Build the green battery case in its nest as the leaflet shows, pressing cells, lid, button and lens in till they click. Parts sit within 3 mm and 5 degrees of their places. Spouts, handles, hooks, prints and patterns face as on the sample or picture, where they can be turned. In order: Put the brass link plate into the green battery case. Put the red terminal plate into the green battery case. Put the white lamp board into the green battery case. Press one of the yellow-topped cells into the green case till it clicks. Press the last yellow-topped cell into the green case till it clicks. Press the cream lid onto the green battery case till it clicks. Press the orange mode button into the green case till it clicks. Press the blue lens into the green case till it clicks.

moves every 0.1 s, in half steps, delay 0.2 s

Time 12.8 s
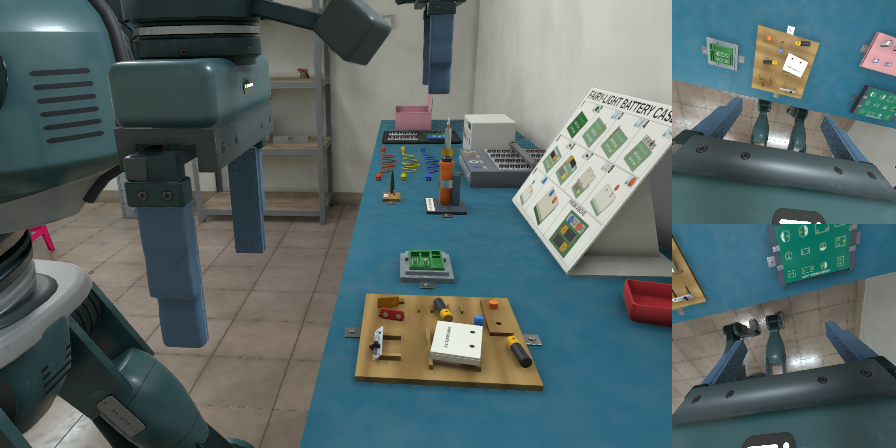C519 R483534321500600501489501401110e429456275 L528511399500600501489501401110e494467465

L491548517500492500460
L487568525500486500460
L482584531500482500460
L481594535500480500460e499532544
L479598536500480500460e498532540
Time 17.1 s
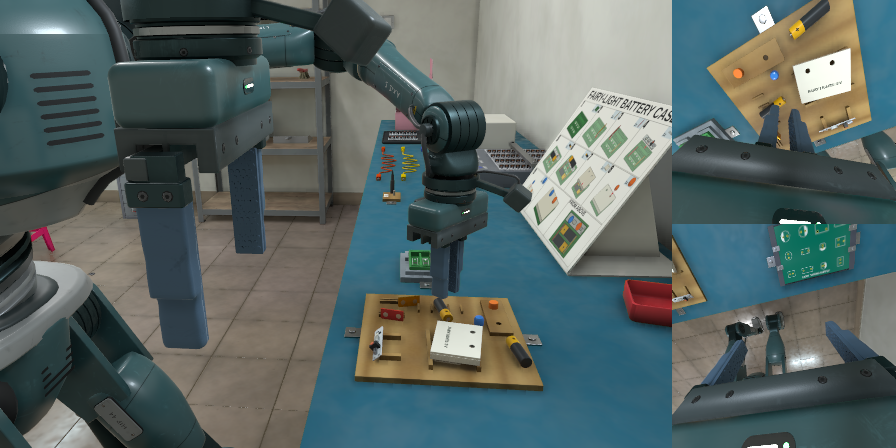C519 R483534321500600501489501401110e429456275 L536578407500600500427500431015e502498469

L491500511500468500500
L488500514500454500500
L485500519500440500500
L481500520500432500500
L482500522501430502500e492488521
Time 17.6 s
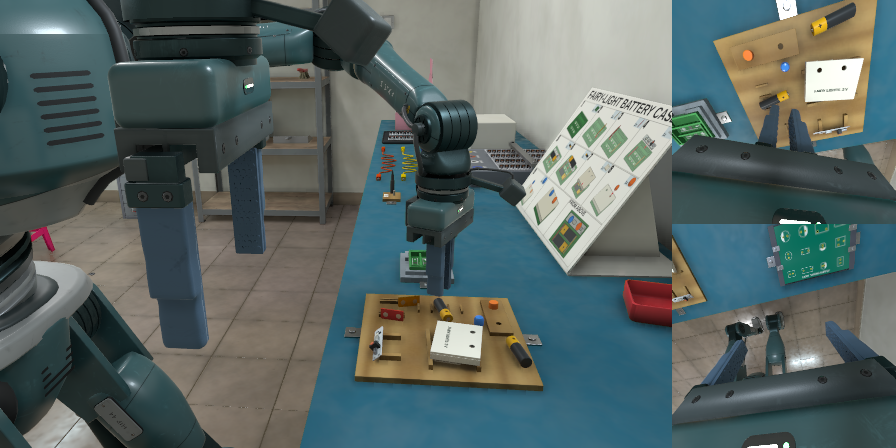C519 R483534321500600501489501401110e429456275 L533578410500600500455500411015e500497473

L481500520501432502500e493486517
L484500517500440500500
L484500517500452500500
L483498520500472500500
L481500520
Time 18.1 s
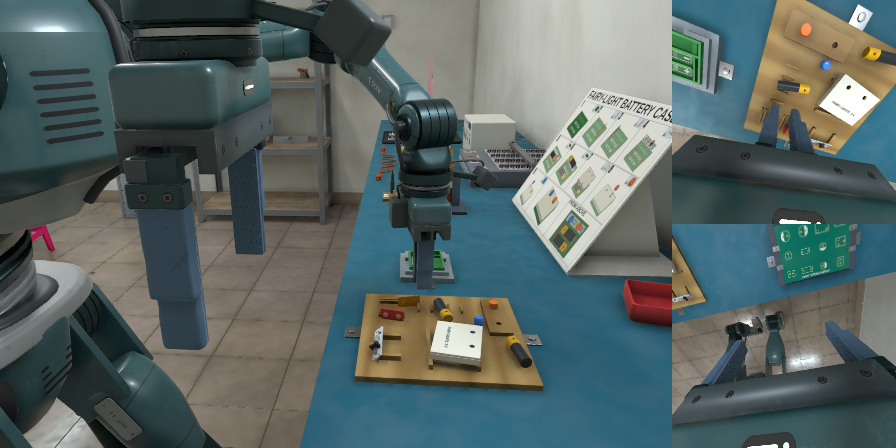C519 R483534321500600501489501401110e429456275 L528578415500600500510500401015e498495478

L486500515500498500500
L491500511
L495500506
L497500503
hold
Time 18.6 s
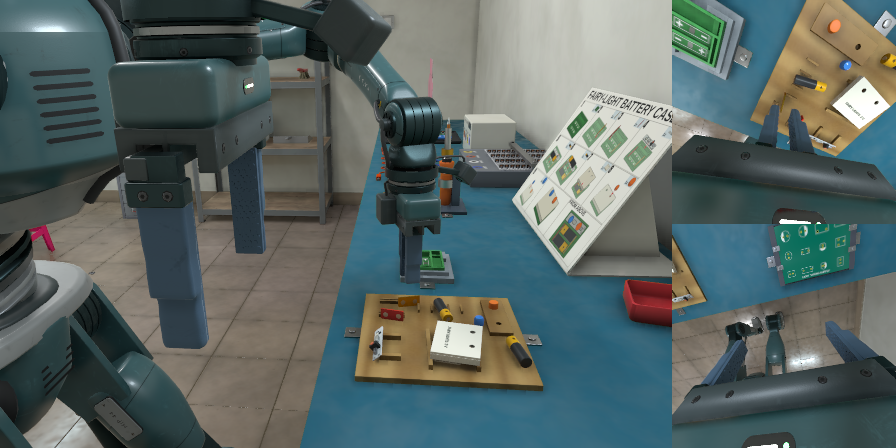C519 R483534321500600501489501401110e429456275 L525578419500600500515500401015e496494482

hold
hold
L502512499
L502524499
L502534499500502500500
L502536499
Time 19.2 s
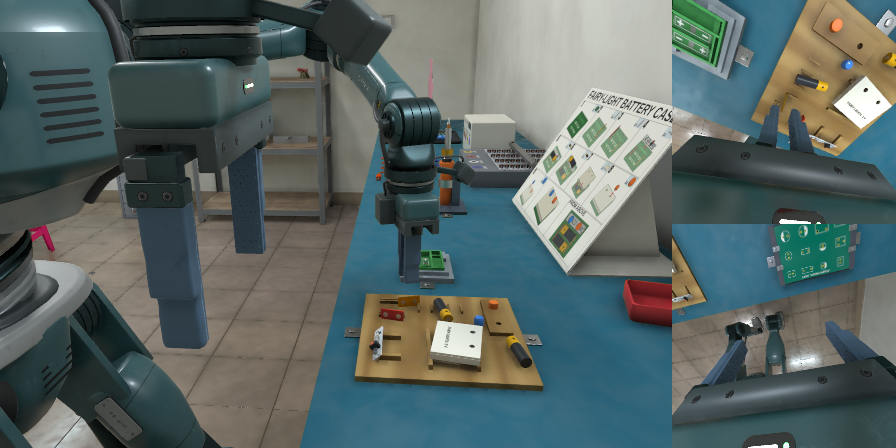C519 R483534321500600501489501401110e429456275 L525580419500600500515500401015e497496482

L500528500
L500516500
L500506500
hold
hold
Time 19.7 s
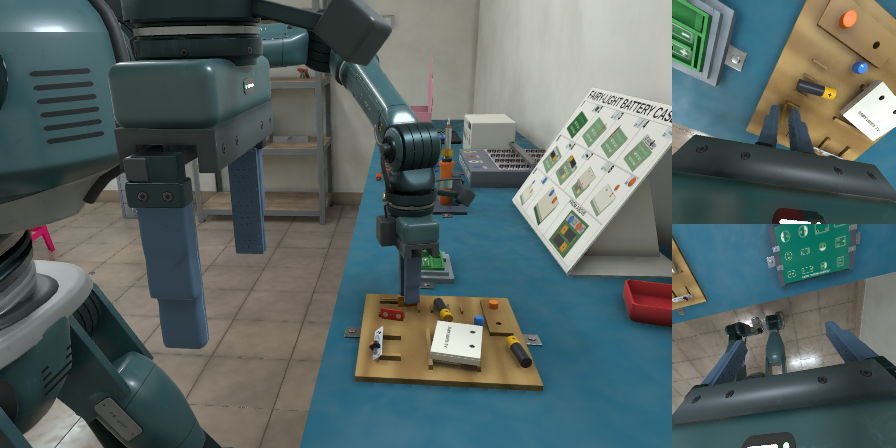C519 R483534321500600501489501401110e429456275 L525587419500600500514500401015e498499481

L500500500501500502485
hold
hold
hold
hold
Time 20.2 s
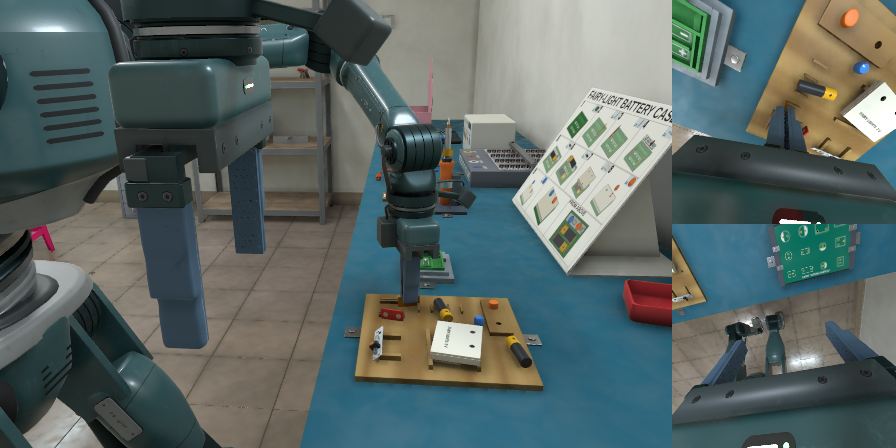C519 R483534321500600501489501401110e429456275 L525587419500600500514500401001e498499480

hold
L500490500
L501478502
L503460510499504498500
L507452523500510500500
L516462552500518500500e477480541
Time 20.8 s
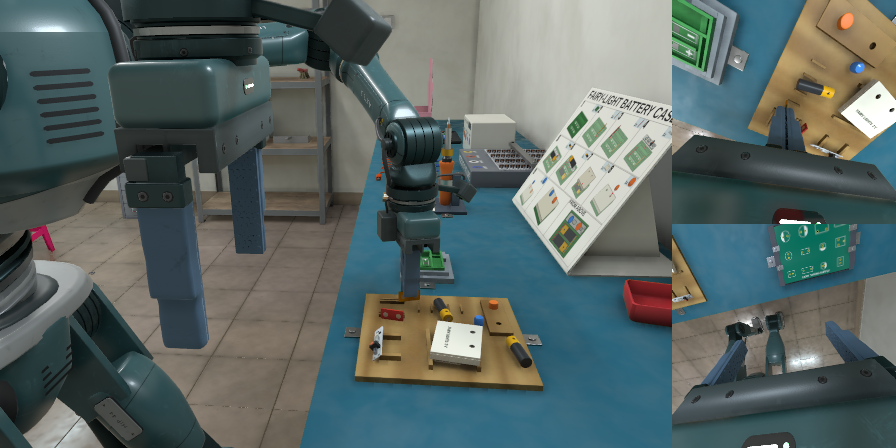C519 R483534321500600501489501401110e429456275 L526581421500600500512500401001e497497482

L526480578500522500500e470488551
L527494588500522500500e468498552
L526502584500520500500e470504545
L522508573502518499500
L517514557502514499500
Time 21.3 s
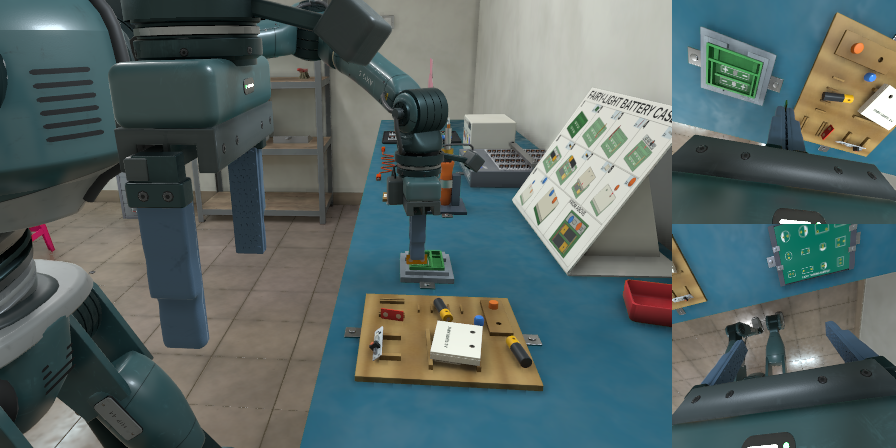C519 R483534321500600501489501401110e429456275 L532577440500600500493500400001e489494494

L512518540
L508520525
L504516513
L502512506
L500508500
